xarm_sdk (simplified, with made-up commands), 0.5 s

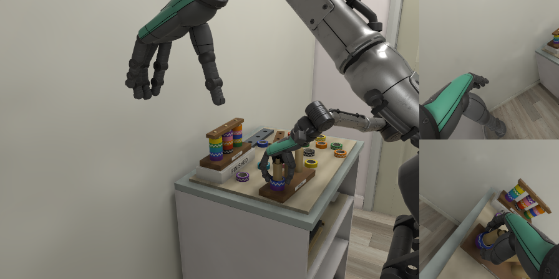R 449 -23 63, -1 0 -100, 100 5 -1, 41, tips 14 18 124, 24 74 125, 7 74 126, -10 43 56, -22 42 51. L 405 437 422, 0 0 -100, -100 0 0, 96, tips 15 12 123, 21 -106 124, 4 -106 125, -13 -107 122, -28 -104 102. Base. Camera 105 811 532, 53 -77 -36, -83 -55 -5
right.set_servo_cartesian([448.9, -23.4, 63.5, -179.5, 0.2, 92.7])
right.set_gripper_position(362)
right.move_thumb(13.8, 18.1, 124.1)
right.move_index(24.1, 73.5, 125.2)
right.move_middle(6.8, 74.5, 125.6)
right.move_ring(-10.4, 43.2, 55.5)
right.move_little(-22.1, 42.2, 50.7)
left.set_servo_cartesian([405.5, 436.6, 421.7, -179.9, -0.1, -90.1])
left.set_gripper_position(850)
left.move_thumb(15.1, 12.0, 123.1)
left.move_index(21.1, -105.7, 124.2)
left.move_middle(4.0, -106.2, 125.3)
left.move_ring(-12.5, -106.9, 121.5)
left.move_little(-28.1, -104.4, 102.2)
base.move(0.0, 0.0, 0.0)

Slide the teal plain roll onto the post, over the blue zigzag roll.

right.set_servo_cartesian([464.0, -41.2, 135.5, -179.7, 0.2, 90.4])
right.set_gripper_position(603)
right.move_thumb(14.9, 4.9, 124.2)
right.move_index(24.1, 88.7, 125.2)
right.move_middle(6.8, 88.4, 125.7)
right.move_ring(-9.7, 39.4, 63.7)
right.move_little(-21.6, 39.6, 56.3)
left.set_servo_cartesian([405.5, 436.6, 421.8, -179.9, -0.1, -90.1])
